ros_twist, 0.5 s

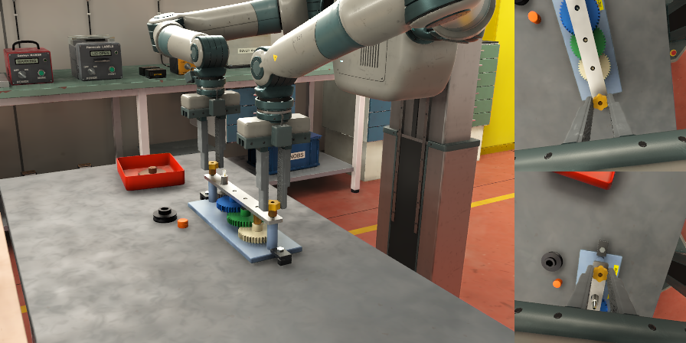R 475 -91 907, 0 0 -100, -100 -2 0, 27. L 475 203 908, 0 -1 -100, -100 9 0, 27. Base. Camera 958 1065 1286, -44 -84 -30, -89 46 0

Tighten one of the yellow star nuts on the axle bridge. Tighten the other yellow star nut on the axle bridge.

right_twist: {linear: {x: 0.000, y: 0.000, z: -0.001}, angular: {x: 0.00, y: 0.00, z: -1.99}}
right_gripper: {position: 0.000}
left_twist: {linear: {x: 0.000, y: 0.000, z: -0.001}, angular: {x: 0.01, y: 0.01, z: -2.09}}
left_gripper: {position: 0.000}
cmd_vel: {linear: {x: 0.000, y: 0.000}, angular: {z: 0.000}}
